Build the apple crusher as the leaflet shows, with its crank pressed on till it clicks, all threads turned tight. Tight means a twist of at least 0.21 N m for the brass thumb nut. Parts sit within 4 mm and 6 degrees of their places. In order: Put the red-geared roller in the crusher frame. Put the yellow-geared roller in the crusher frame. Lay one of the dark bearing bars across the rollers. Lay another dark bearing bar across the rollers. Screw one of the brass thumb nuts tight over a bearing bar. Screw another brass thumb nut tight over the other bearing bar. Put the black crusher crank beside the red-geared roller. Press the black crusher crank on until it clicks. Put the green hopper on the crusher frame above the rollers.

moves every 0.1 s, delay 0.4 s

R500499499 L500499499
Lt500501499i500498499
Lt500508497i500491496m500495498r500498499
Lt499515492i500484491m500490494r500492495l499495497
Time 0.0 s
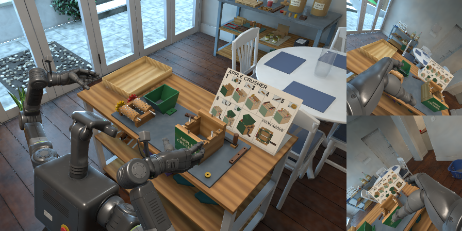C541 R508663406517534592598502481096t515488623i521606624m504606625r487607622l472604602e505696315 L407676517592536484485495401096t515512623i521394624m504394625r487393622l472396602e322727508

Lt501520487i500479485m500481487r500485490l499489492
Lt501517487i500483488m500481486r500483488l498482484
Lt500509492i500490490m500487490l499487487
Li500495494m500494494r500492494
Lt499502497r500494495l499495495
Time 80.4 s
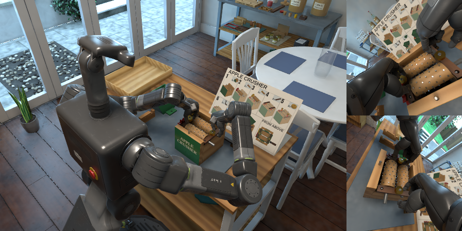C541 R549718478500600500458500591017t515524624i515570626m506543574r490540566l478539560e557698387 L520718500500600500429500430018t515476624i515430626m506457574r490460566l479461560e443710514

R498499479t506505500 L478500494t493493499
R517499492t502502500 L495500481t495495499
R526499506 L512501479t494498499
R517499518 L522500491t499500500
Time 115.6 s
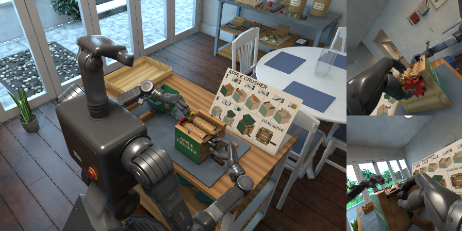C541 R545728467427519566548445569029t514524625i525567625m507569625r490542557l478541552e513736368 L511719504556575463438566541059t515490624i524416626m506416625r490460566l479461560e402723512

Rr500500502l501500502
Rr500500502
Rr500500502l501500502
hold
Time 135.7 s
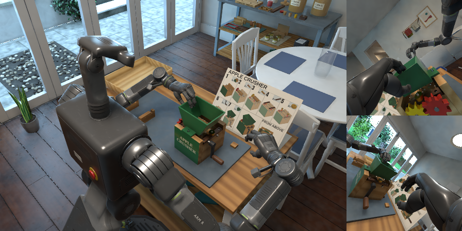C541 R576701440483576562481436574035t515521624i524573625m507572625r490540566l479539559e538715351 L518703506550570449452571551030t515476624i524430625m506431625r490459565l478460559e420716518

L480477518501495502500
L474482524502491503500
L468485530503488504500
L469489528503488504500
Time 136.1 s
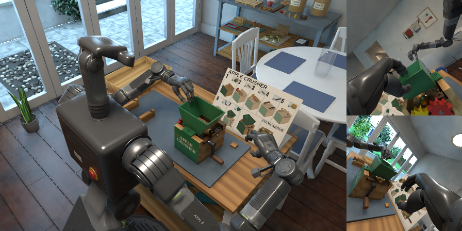C541 R576701440483576562481436574035t515521624i524573625m507572625r490540566l479539559e538715351 L515694510550571450451571551030t515476624i524430625m506431625r490459566l479461560e419713521

L477491521502491504500e473489508
L487495512501495502500
L494497506501498501500
hold
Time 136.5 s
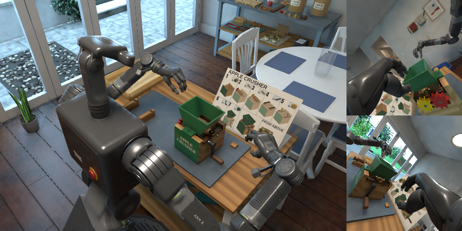C541 R576701440483576562481436574035t515521624i524573625m507572625r490540566l479539559e538715351 L504688521553575460441566546030t515476624i524430625m506431625r490459566l479461560e408709525

hold
hold
hold
hold
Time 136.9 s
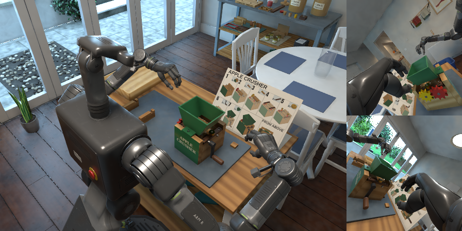C541 R576701440483576562481436574035t515521624i524573625m507572625r490540566l479539559e538715351 L501687524553576464437564544030t515476624i524430625m506431625r490459566l479461560e403707527

hold
L500499500
hold
hold
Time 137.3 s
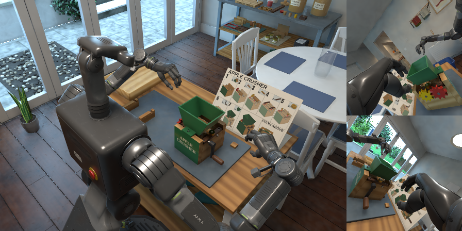C541 R576701440483576562481436574035t515521624i524573625m507572625r490540566l479539559e538715351 L501687524553577464437564544030t515476624i524430625m506431625r490459566l479461560e404707527

hold
hold
hold
hold
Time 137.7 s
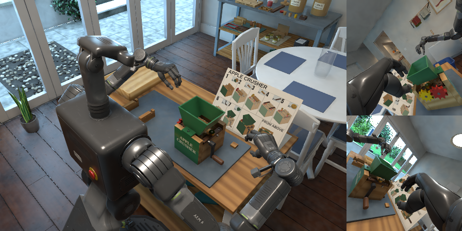C541 R576701440483576562481436574035t515521624i524573625m507572625r490540566l479539559e538715351 L501687524553577464437564544030t515476624i524430625m506431625r490459566l479461560e404707527

done
